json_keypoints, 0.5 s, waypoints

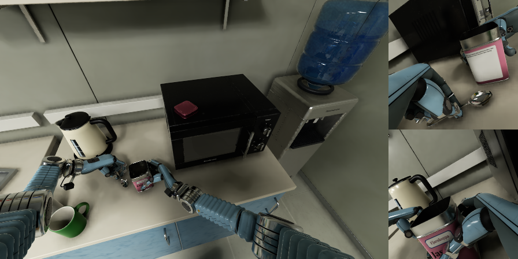R 452 224 52, -23 90 -37, 97 25 1, 77, tips 16 42 128, 24 134 128, 6 136 128, -11 136 123, -27 133 106. L 483 352 16, -17 -21 -96, -73 69 -2, 0, tips 18 -76 126, 18 -94 127, 7 -67 79, -9 -62 64, -21 -61 55. Camera 103 2 691, 71 1 -70, 2 -100 0
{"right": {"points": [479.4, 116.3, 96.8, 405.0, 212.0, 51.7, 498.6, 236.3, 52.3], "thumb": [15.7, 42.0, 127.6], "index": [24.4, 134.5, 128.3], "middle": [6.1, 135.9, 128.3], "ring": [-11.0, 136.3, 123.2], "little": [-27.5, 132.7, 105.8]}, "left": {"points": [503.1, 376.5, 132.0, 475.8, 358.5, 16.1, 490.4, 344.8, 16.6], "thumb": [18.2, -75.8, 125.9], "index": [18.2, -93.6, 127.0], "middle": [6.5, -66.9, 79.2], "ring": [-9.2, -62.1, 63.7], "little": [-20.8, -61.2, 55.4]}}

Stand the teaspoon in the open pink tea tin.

{"right": {"points": [479.7, 117.0, 95.4, 412.1, 214.4, 50.5, 491.0, 235.0, 50.5], "thumb": [16.3, 58.9, 128.2], "index": [23.7, 116.2, 128.9], "middle": [5.8, 125.6, 128.2], "ring": [-10.7, 132.0, 123.4], "little": [-27.5, 132.6, 105.8]}, "left": {"points": [503.4, 376.7, 140.7, 475.9, 358.9, 24.8, 490.8, 344.9, 25.2], "thumb": [17.2, -80.6, 123.9], "index": [19.2, -86.9, 124.9], "middle": [6.8, -66.6, 75.8], "ring": [-10.2, -63.1, 58.6], "little": [-21.3, -62.3, 51.3]}}
